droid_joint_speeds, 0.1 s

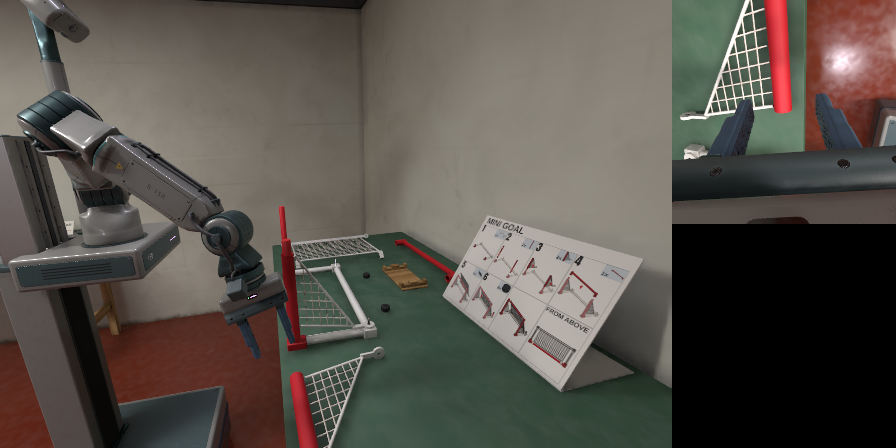R joints 73 65 42 81 -52 37 -109, 517 -473 146, 26 -11 -96, -97 -8 -25, 56. Torso joints 609. Base. Camera 552 -980 492, 18 95 -24, 98 -20 -4

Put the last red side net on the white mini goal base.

[-0.08, 0.50, 0.14, -0.64, 0.22, 0.32, -0.41, 0.49, 0.001, 0.000, 0.000, 0.00]
